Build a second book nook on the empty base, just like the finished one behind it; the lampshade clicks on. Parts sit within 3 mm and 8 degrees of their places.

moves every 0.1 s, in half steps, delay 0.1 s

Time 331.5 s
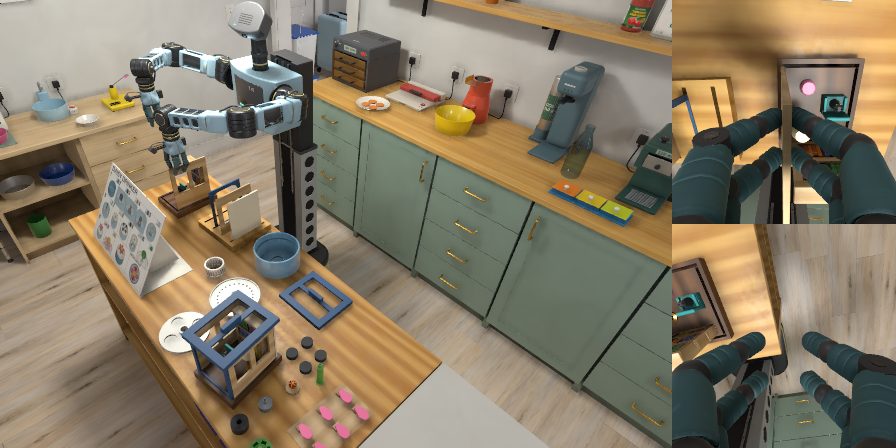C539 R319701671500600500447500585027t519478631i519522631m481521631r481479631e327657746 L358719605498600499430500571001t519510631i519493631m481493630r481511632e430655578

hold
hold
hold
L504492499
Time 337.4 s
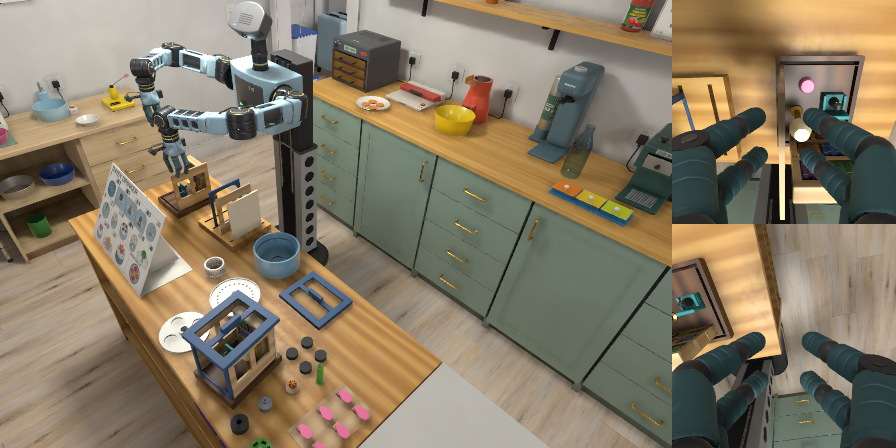C539 R319701671500600500447500585027t519478631i519522631m481521631r481479631e327657746 L357719605500600502430499571028t519522631i519478631m481478631r481522631e430656578

hold
hold
hold
L519488489500498500500e514486493
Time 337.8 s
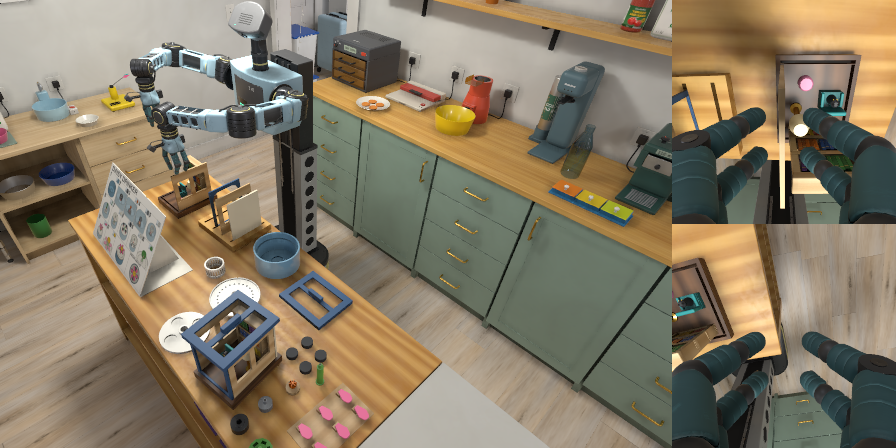C539 R319701671500600500447500585027t519478631i519522631m481521631r481479631e327657746 L357716605500600502430499571028t519522631i519478631m481478631r481522631e430655578

L538478477500496500500
L566462458498492501500
L587454443500490500500
L605456431500482500500
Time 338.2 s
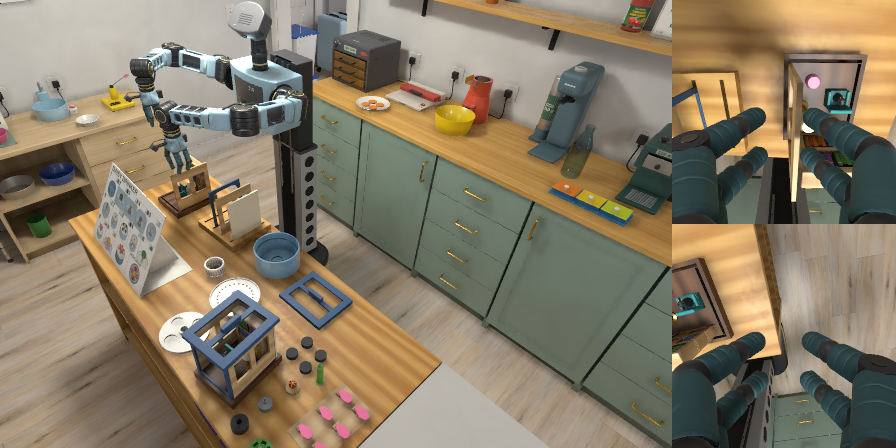C539 R319701671500600500447500585027t519478631i519522631m481521631r481479631e327657746 L362714602500600501428499570028t519522631i519478631m481478631r481522631e435652575

L617462423499476498500
L624470419499468498500
L625474418499464498500
L627478417499466498500
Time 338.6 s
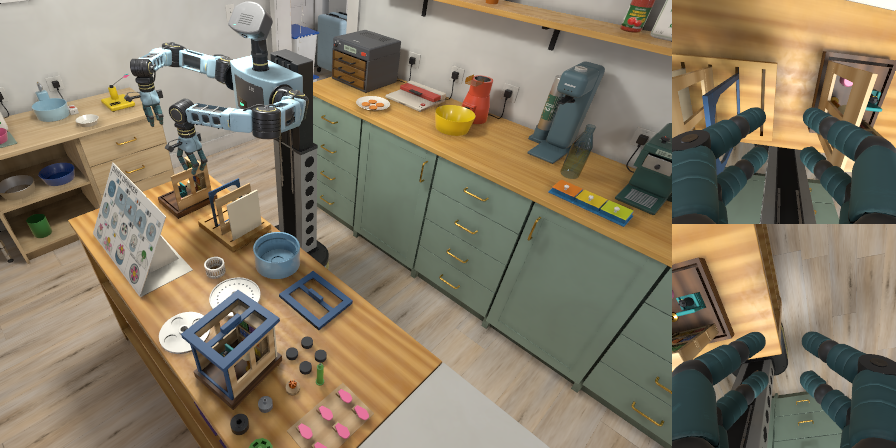C539 R320700671500600500447500585027t519478631i519522631m481521631r481479631e327657746 L380707590499600501421498561028t519522631i519478631m481478631r481522631e454650568

L627480417499468498500
L623480422499474498500e624512505
L615482427499480498500
L593486442501486497500
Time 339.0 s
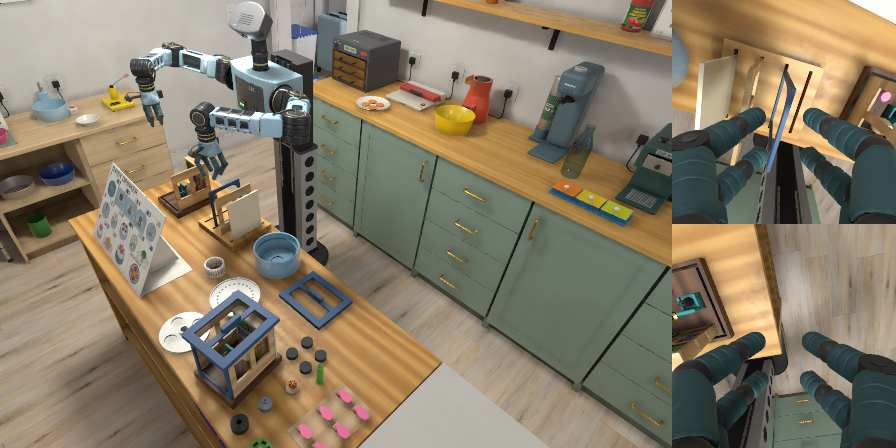C539 R320700670500600500447500585027t519478631i519522631m481521631r481479631e327657746 L400703576498600500411498545028t519522631i519478631m481478631r481522631e477652566

L571490455499490496500
L543494474
hold
hold
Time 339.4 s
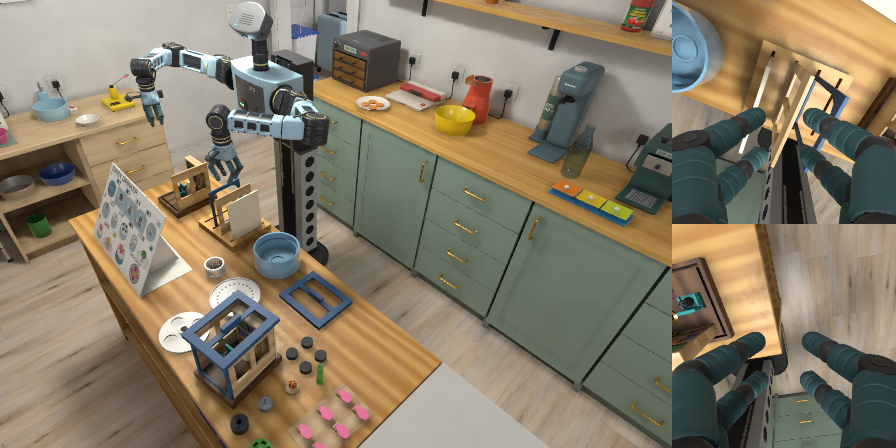C539 R320700670500600500447500585027t519478631i519522631m481521631r481479631e327657746 L413702567499600500408499539028t519522631i519478631m481478631r481522631e490654568

hold
L501498502500500500500
hold
B499502500
B497510500
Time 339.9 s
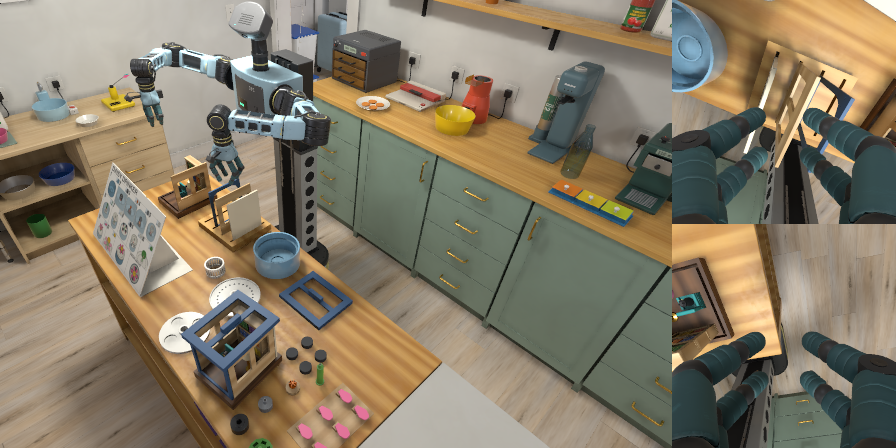C539 R320700670500600500447500585027t519478631i519522631m481521631r481479631e327657746 L414701567500600500408500538028t519522631i519478631m481478631r481522631e490654568

B495521500
B492532499
B489542499
B486551500
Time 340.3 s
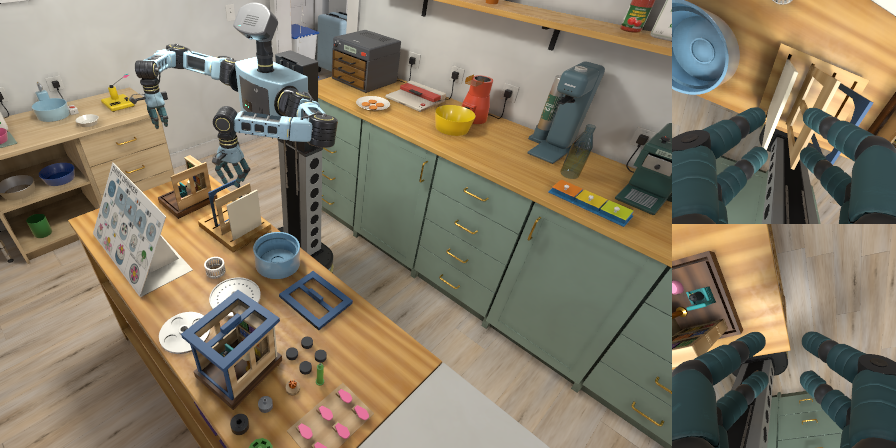C539 R327701666500600500447500585027t519478631i519522631m481521631r481479631e334657742 L421701562500600500408500539028t519522631i519478631m481478631r481522631e497654564

B485558500
B484562500
B483565499
B482566499
